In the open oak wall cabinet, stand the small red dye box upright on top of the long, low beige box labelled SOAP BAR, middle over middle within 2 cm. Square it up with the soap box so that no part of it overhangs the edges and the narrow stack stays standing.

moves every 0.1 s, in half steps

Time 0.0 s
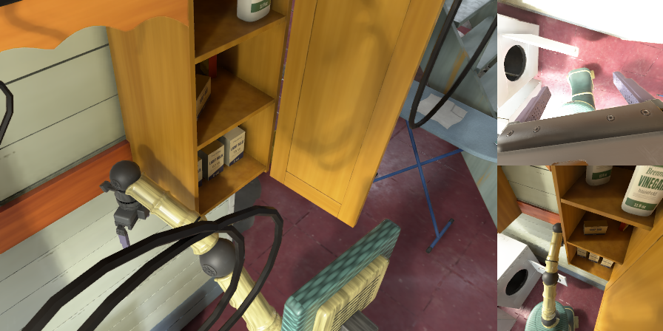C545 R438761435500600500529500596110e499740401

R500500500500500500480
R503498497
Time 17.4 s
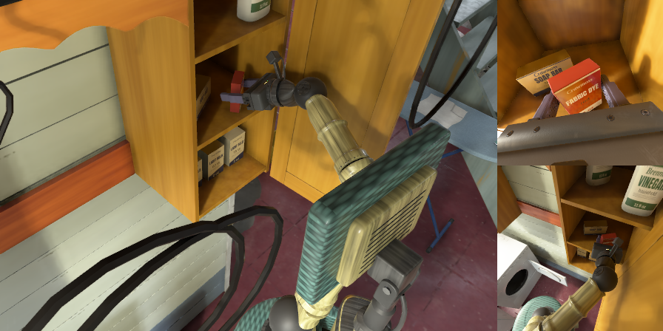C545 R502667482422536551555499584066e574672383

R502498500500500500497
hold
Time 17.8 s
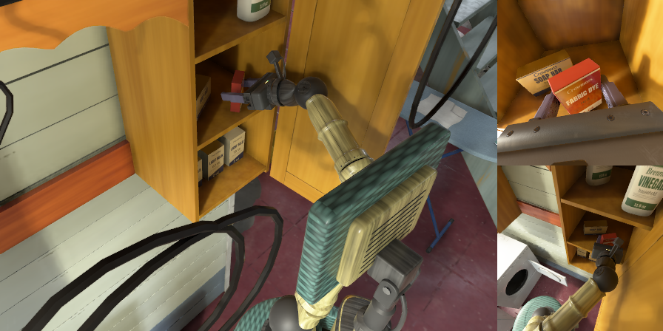C545 R502667482422536551555499584064e574672383

hold
R498492500e485496495
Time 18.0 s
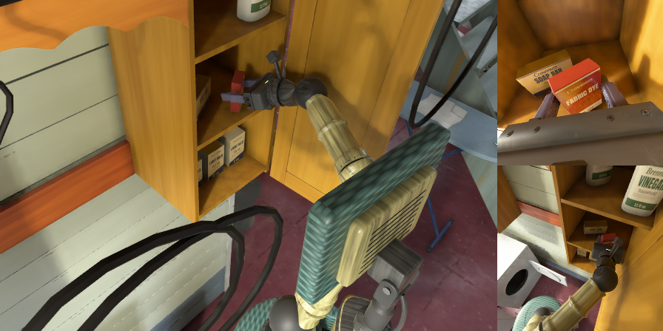C545 R502667482422536551555500584064e574672383

R496484499e473492492
R490474498500502500500e461490492
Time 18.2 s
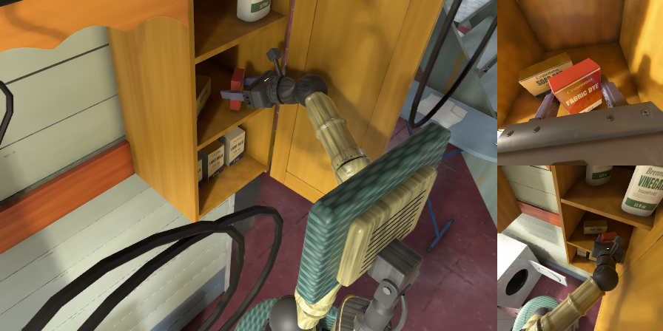C545 R501665482422536551555500584064e571671382

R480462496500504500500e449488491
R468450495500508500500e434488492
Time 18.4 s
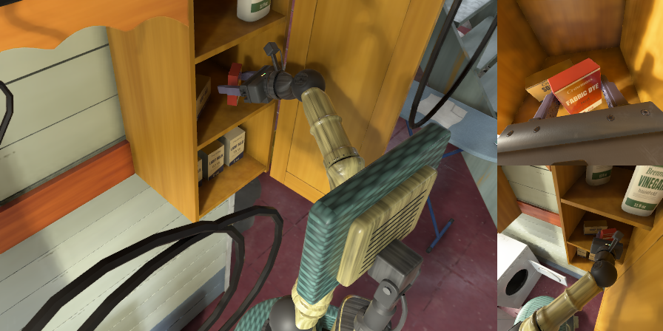C545 R499660482423536553557499582065e566669381

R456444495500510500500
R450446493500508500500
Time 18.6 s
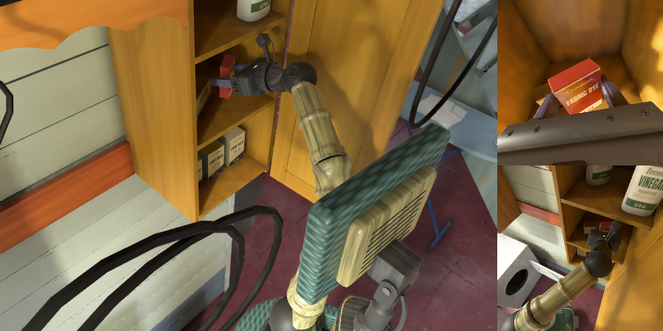C545 R494654481425536556560499580065e558668381

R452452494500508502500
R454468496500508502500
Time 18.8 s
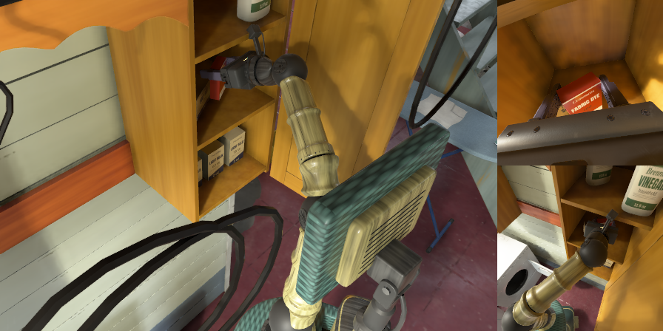C545 R488649480427536558562500578065e551668381

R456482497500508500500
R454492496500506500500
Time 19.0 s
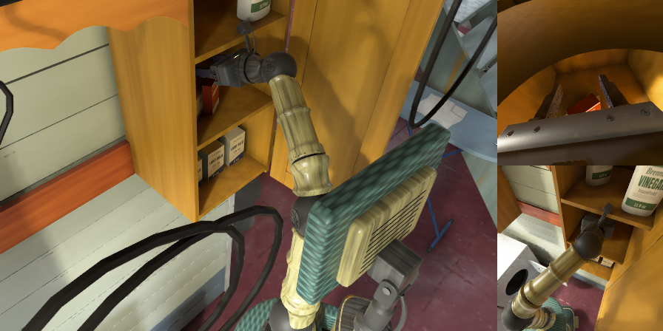C545 R483648480429536560564500577065e547668381

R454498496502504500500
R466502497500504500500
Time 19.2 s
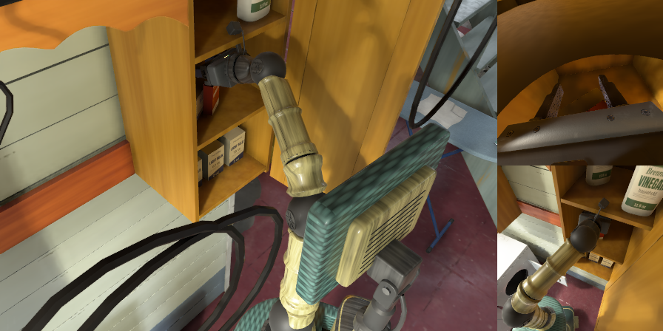C545 R478648480430536561565499576063e545668381

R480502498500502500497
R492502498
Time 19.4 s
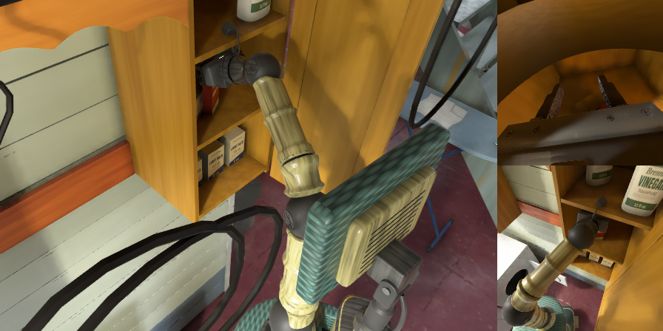C545 R476648479430536562566499575060e544668381

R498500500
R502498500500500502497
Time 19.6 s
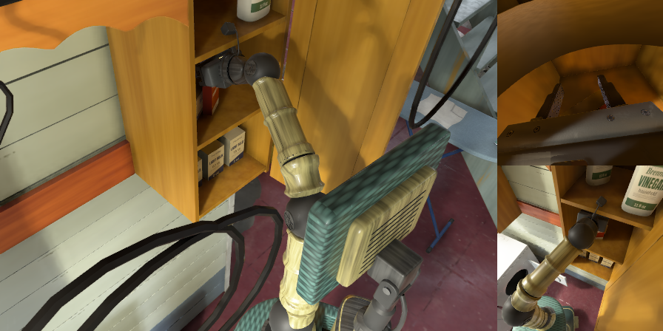C545 R476648479430536561566500575057e544668381

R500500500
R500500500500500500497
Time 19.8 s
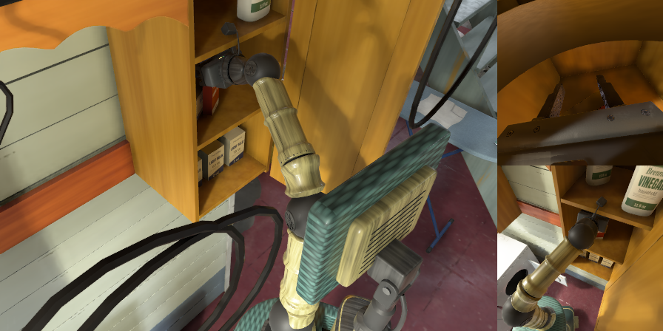C545 R476648479430536561566500575054e544668381

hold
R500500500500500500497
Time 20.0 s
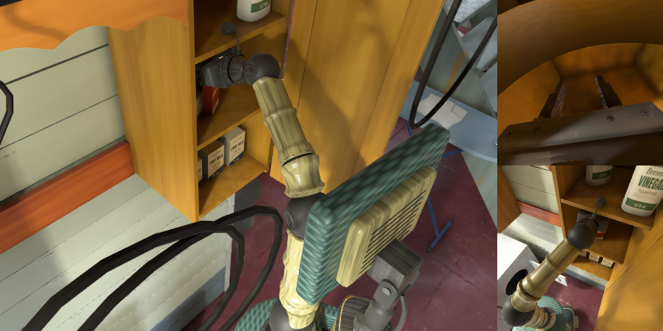C545 R476648479430536561566500575051e544668381

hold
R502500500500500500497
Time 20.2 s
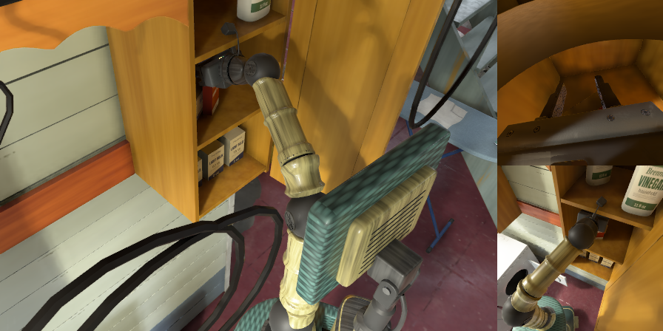C545 R476648479430536561566500575048e544668381

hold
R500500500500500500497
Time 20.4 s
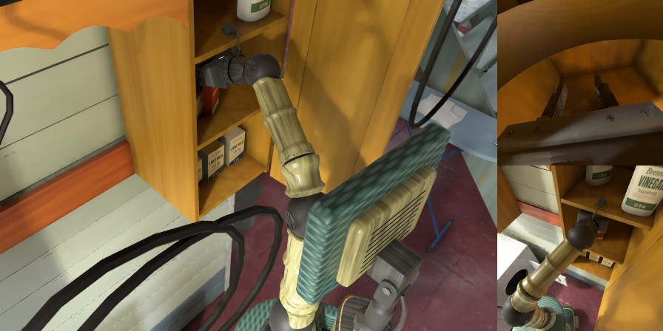C545 R476648479430536561566500575045e544668381

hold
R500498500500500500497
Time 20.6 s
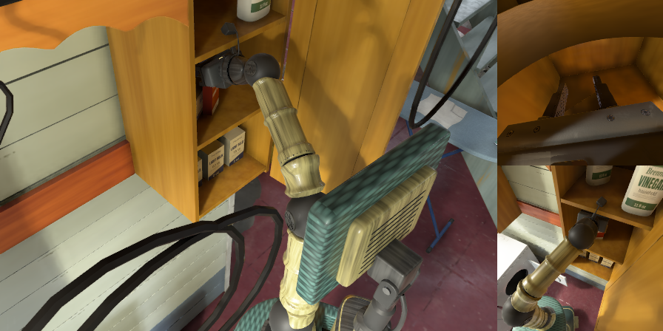C545 R476648479430536561566500575042e544668381

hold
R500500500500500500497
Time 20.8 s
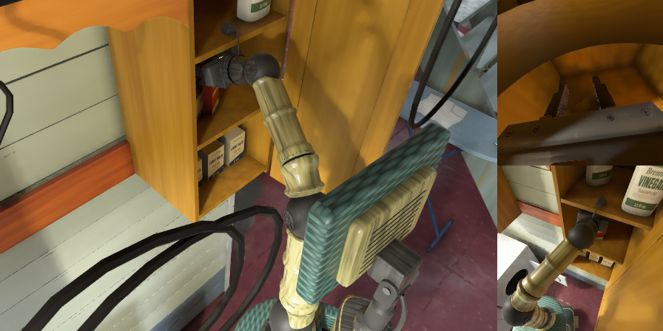C545 R476648479430536561566500575039e544668381

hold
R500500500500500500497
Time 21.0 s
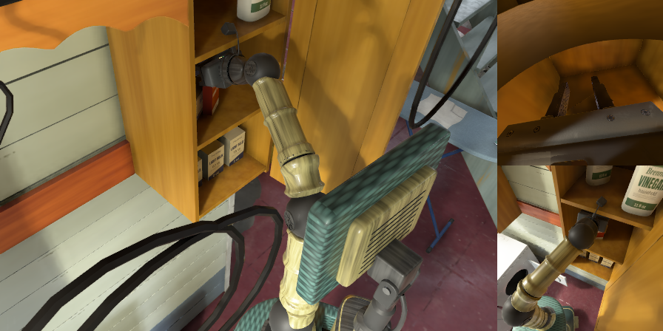C545 R476648479430536561566500575036e544668381

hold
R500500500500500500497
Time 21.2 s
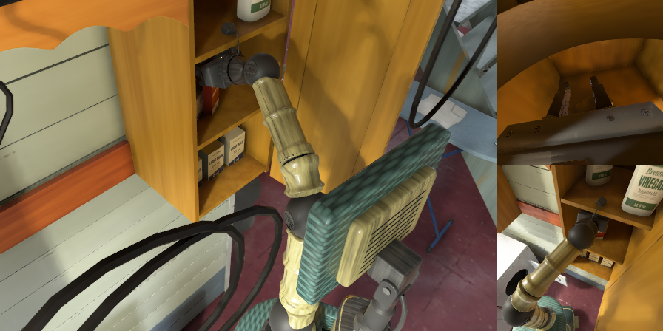C545 R476648479430536561566500575033e544668381

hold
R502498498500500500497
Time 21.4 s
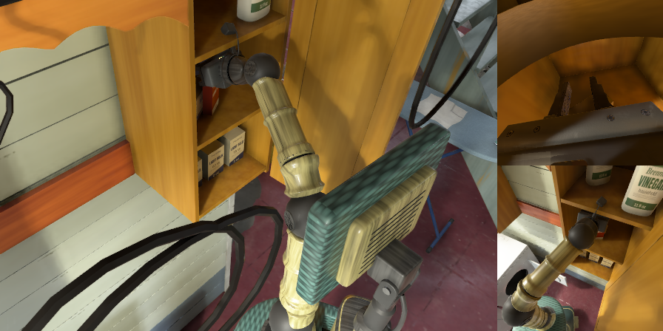C545 R476648479430536561566500575030e544668381

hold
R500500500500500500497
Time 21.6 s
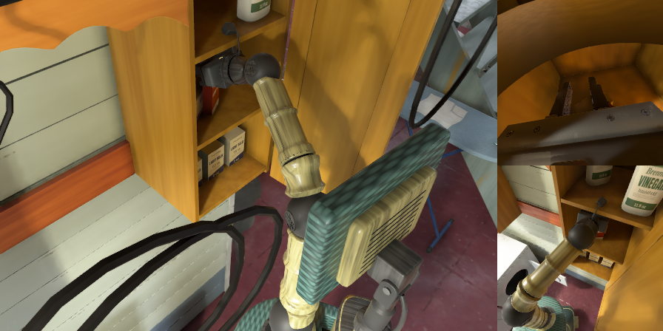C545 R476648479430536561566500575027e544668381

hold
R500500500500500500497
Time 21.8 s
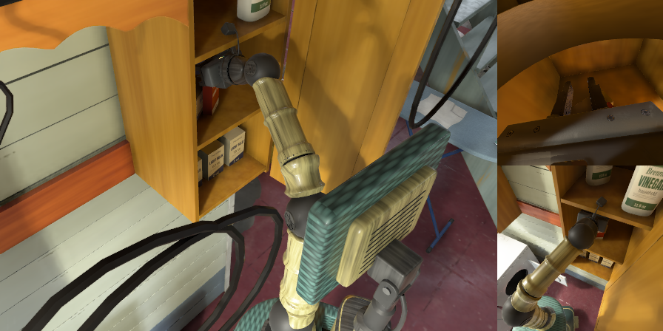C545 R476648479430536561566500575027e544668381

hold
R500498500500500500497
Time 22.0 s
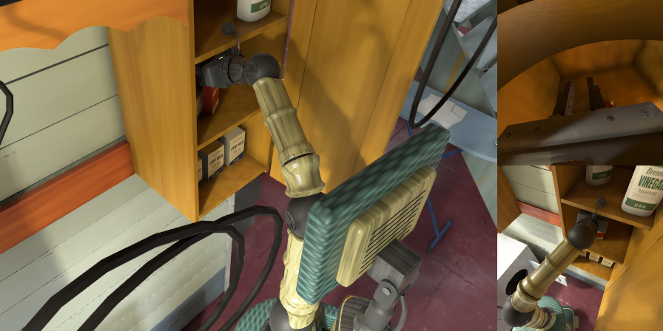C545 R476648479430536561566500575021e544668381

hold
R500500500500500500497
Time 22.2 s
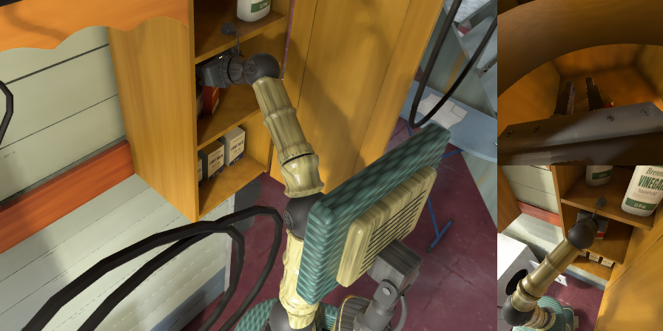C545 R476648479430536561566500575018e544668381

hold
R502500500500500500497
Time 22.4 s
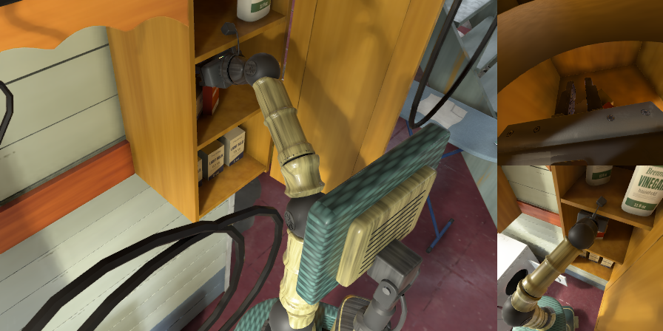C545 R476648479430536561566500575015e544668381

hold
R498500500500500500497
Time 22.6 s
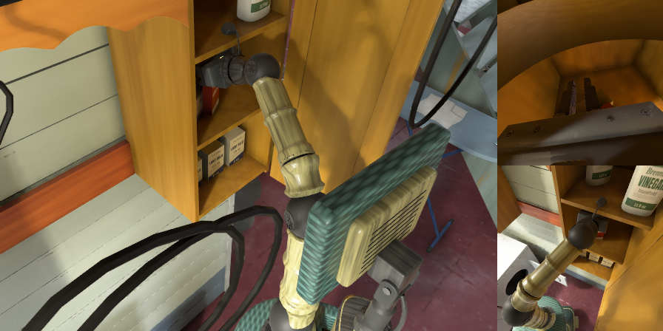C545 R476648479430536561566500575012e544668381

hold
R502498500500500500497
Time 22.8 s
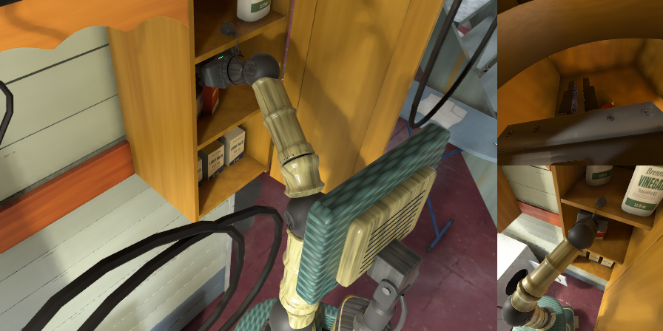C545 R476648479430536561566500575009e544668381

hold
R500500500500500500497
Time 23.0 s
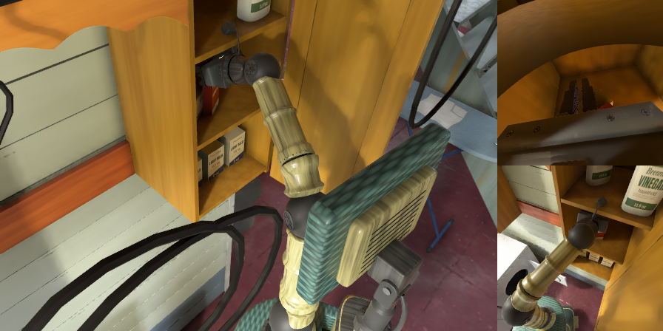C545 R476648480430536561566500575002e544668381

hold
R500500498500500500540
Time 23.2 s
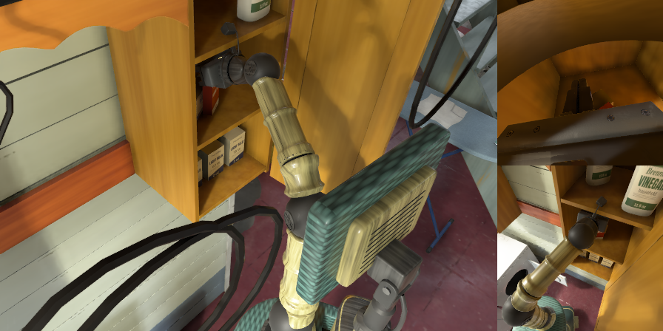C545 R476648479430536561566500575002e544668381

R500500500500500500540
R500500500500500500540
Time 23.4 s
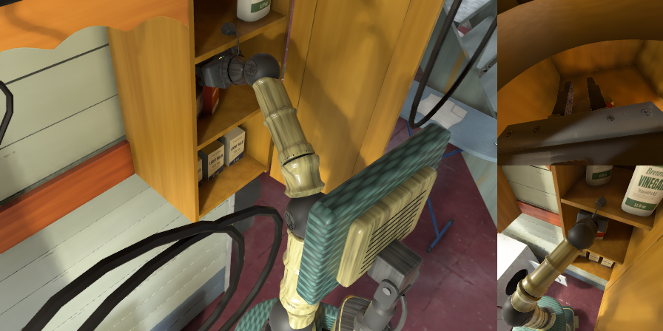C545 R476648479430536561566500575036e544668381

R500500500500500500540
R500498500500500500540
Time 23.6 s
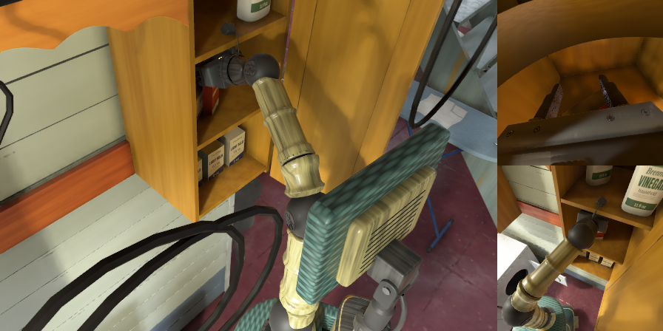C545 R476648479430536561566500575075e544668381

R502498500500500500523
hold
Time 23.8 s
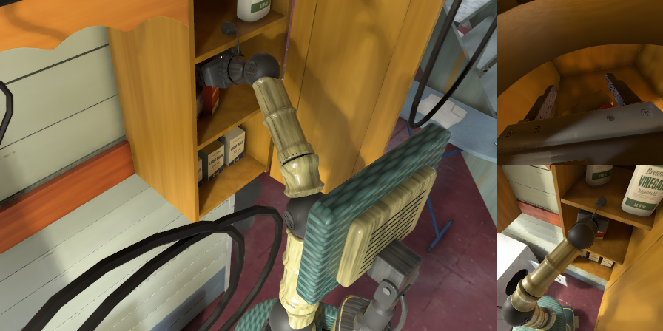C545 R476648479430536561566500575087e544668381

hold
hold
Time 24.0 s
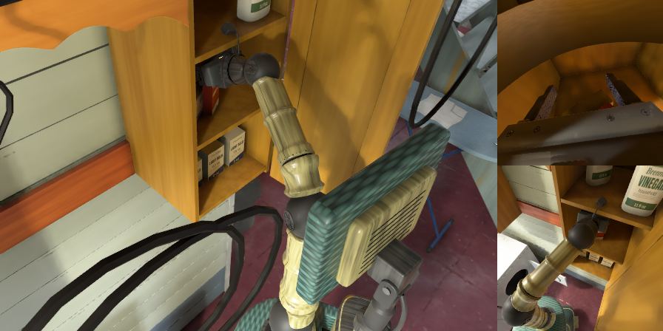C545 R476648479430536561566500575087e544668381

R504502499502496502500
R511506496502492502500
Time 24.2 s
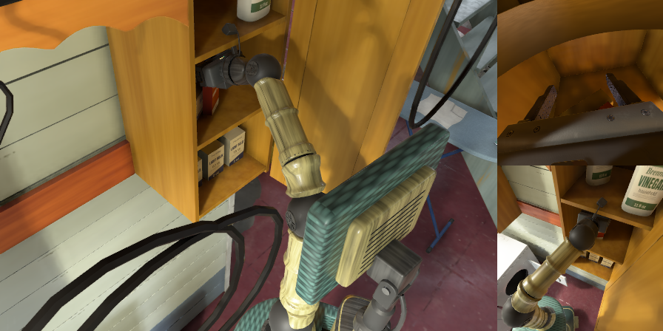C545 R477649479428535560564500577087e545668381

R524512495503484503500
R534516493503476505500
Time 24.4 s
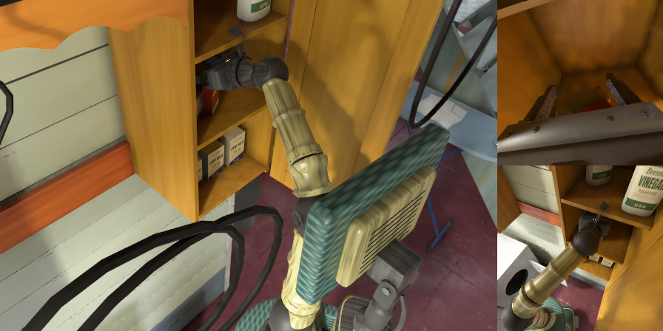C545 R480650479424533555559500581087e548668381

R541520490505470507500
R539524488504468509500
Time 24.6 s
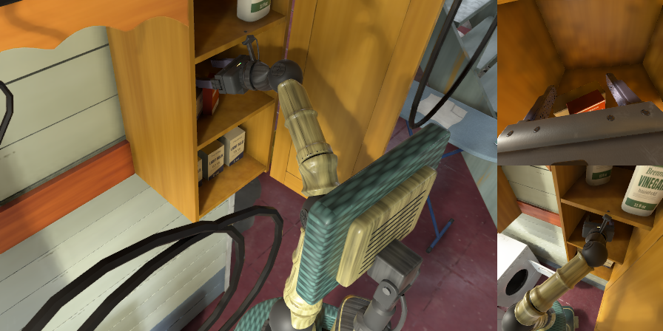C545 R484652478417530547549500587087e552668381

R534530487504470509500
R527532487504472509500
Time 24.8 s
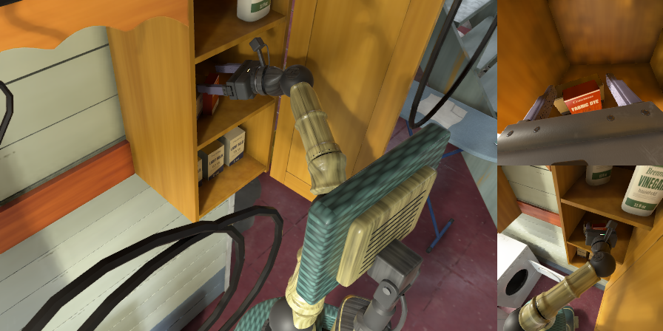C545 R488656476411526537539500592087e556668382

R518532492503478507500e519504514
R509530498501482504500e503502513
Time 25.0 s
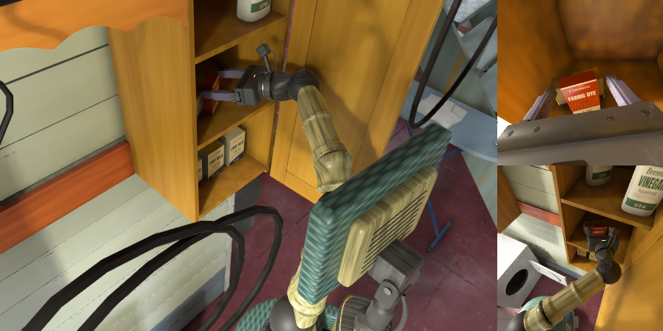C545 R490659476408524531532500595087e559669384

R496522499502486502500e505502515
R489516502500492502478
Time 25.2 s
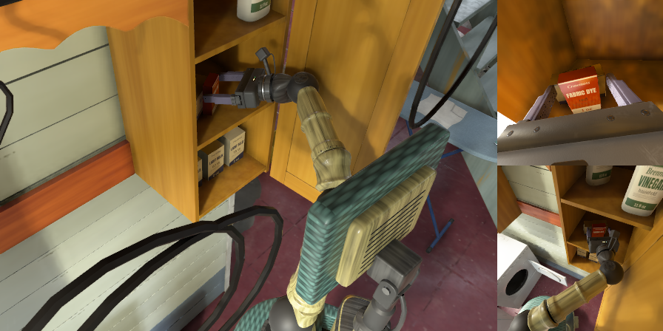C545 R489661475406522526527500596085e559669386

R491510504500496500500
R491504502e495500505
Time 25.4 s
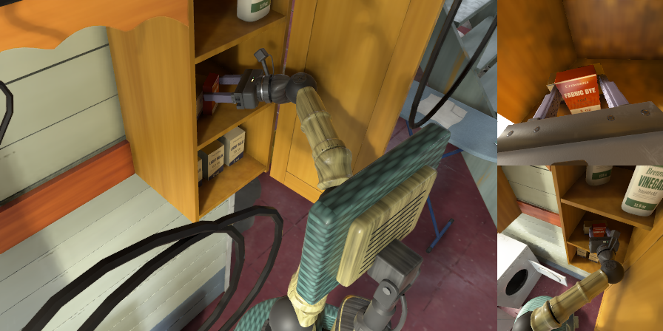C545 R488662476406522525526500597065e561669387

R494502501
hold
